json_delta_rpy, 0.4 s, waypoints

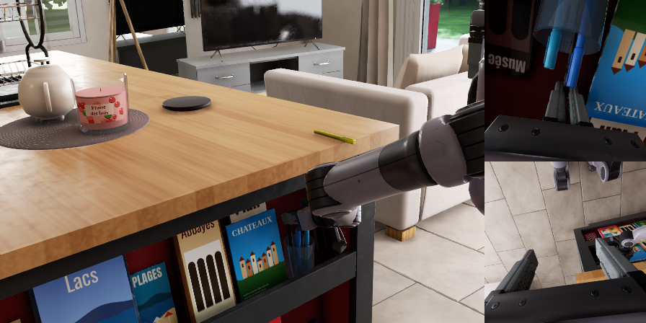R 314 -172 1035, 0 0 -100, 0 100 0, 94. L 655 98 664, 93 2 -38, -4 100 -4, 10. Camera -361 941 1272, 78 -54 -33, -59 -81 -5

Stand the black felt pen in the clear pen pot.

{"right": {"position": {"x": -0.1, "y": 0.0, "z": 0.0}}, "left": {"position": {"x": 1.2, "y": -0.1, "z": -2.1}, "rotation": {"roll": -0.1, "pitch": 0.6, "yaw": 0.1}, "grip": 0.24}}
